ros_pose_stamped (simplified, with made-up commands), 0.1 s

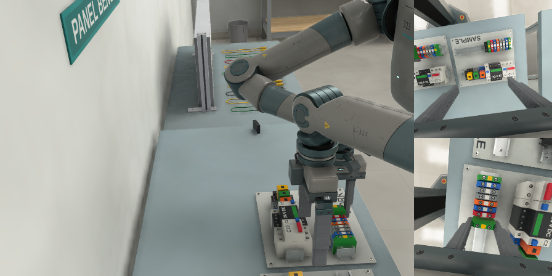R 301 -7 52, 1 0 -100, 98 -18 1, 55. L 483 275 247, 0 0 -100, 17 98 0, 128. Base. Camera 766 928 834, -13 -87 -47, -98 18 -6
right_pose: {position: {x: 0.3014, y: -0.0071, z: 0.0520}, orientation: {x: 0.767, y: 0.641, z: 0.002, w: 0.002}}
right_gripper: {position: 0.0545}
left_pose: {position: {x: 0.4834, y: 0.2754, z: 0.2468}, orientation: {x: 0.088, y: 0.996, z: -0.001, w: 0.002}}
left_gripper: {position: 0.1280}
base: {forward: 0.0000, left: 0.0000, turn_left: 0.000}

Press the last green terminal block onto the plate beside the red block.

right_pose: {position: {x: 0.3016, y: -0.0013, z: 0.0424}, orientation: {x: 0.767, y: 0.641, z: 0.002, w: 0.002}}
right_gripper: {position: 0.0450}
left_pose: {position: {x: 0.4834, y: 0.2755, z: 0.2468}, orientation: {x: 0.088, y: 0.996, z: -0.001, w: 0.002}}
base: {forward: 0.0000, left: -0.0001, turn_left: 0.000}
